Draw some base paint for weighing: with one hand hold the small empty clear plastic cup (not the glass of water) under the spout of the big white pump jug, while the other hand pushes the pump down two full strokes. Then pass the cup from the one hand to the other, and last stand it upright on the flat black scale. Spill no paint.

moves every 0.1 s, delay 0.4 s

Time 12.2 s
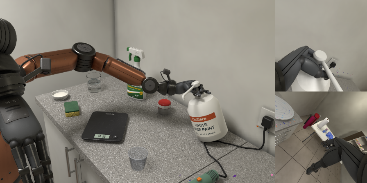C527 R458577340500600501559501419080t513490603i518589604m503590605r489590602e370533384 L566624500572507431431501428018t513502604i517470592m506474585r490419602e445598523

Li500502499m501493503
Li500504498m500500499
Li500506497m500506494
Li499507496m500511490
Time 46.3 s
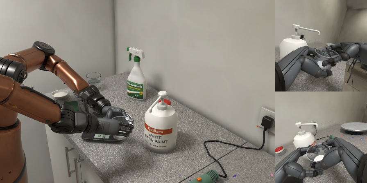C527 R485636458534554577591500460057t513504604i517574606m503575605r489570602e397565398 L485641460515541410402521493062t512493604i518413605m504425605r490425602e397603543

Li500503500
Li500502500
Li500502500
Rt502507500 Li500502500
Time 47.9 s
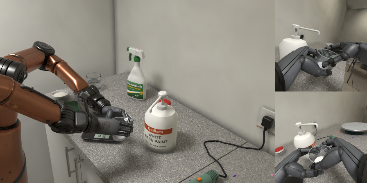C527 R485636458534554577592500460067t512499604i517578606m503579605r489575602e397565398 L485642460515541410402521493057t512493605i518421607m503425605r489426602e397603543

Rt500501500i500502499
hold
hold
hold
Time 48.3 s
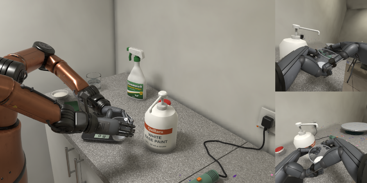C527 R485636458534554577592500460080t513488603i518587605m503589605r489590602e397565398 L485642460515541410402521493058t512493605i518421607m503425605r489426602e397603543

R499499499
R498497496
R496493491 L499499501
R492487483 L498499506
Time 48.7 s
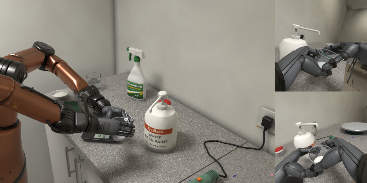C527 R485636458534554577592500460080t513489603i517586605m503589605r489590602e397565398 L485642460515541410402521493058t512493605i518420607m503425605r489426602e397603543

R488482475 L496500514500498500500
R483477470 L493501525500494500500e481489502
R478473468 L489501533500490500500e469491501
R472471471 L486501536500486500500e460498498
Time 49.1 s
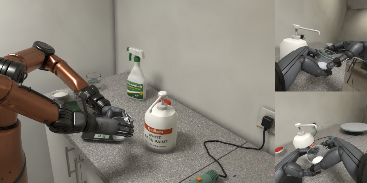C527 R483633455534554577591500460080t513489603i517586605m503589605r489590602e395563395 L485641461515541410402521493058t512493605i518420607m503425605r489426602e396601543

R468471475 L485501537500484500500e457499496
R468473479 L486502537500483500500e461495495
R470475482 L486502536500483500500e467491494
R474479485 L486502535500483500500e474486494
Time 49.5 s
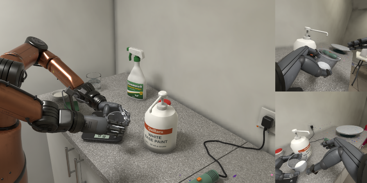C527 R474622442534554577591499459080t513489603i517586605m503589605r489590602e386552383 L481642474527541413404521480058t512493605i518420607m503425605r489426602e384598543

R479484488 L486502535500483500500
R486488492 L487502536500483500500e490473497
R492493495 L487502536500483500500e500466499
R497496498 L487503536500483500500e502469499
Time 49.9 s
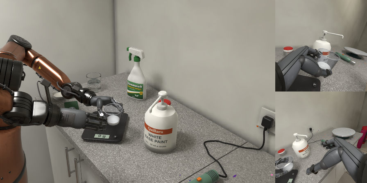C527 R461612434534555576591499459080t513489603i517586605m503589605r489590602e373540375 L476643490548541422412521456058t512493605i518420607m503425605r489426602e370594541

L487505535500484500500e503479498
L489514530500486500500i500499499e509491501
L492523523499489500500i500499499e514504504
L496526513500493500500i500499499e513514505
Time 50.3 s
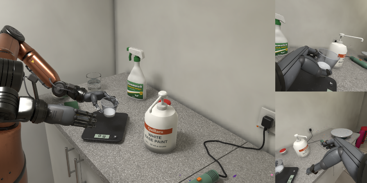C527 R457608431534555577592500460080t513489603i518586605m503589605r489590602e368538373 L470644506566541437426521436058t512493605i518420607m503425605r489426602e367583540

L498525506i500499499e512515505
L499519502i500499499e512511504
L500512500i500499499e511506503
L500506499i500498499
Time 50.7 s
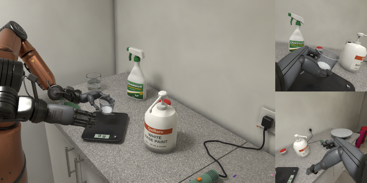C527 R457608431534555577592500460080t513489603i518586605m503589605r489590602e368538373 L467651516575540448437521425058t512493605i517420607m503425605r489426602e370581540

hold
hold
hold
hold
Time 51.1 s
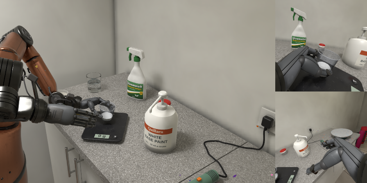C527 R457608431534555577592500460080t513489603i518586605m503589605r489590602e368538373 L467658517576541449438521424057t512493605i517420607m503425605r489426602e375586542

hold
hold
hold
hold
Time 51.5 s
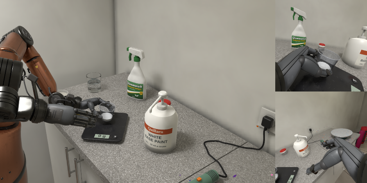C527 R457608431534555577592500460080t513489603i518587605m503589605r489590602e368538373 L467658517576541449438521424058t512493605i517420607m503425605r489426602e375586542

hold
hold
hold
hold
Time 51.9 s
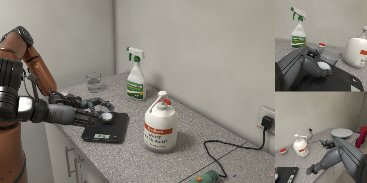C527 R457608431534555577592500460080t513489603i518587605m503589605r489590602e368538373 L467658517576541449438521424058t512493605i517420607m503425605r489426602e375586542

Li500499499
Li500499499
Li500499499
Li500499499
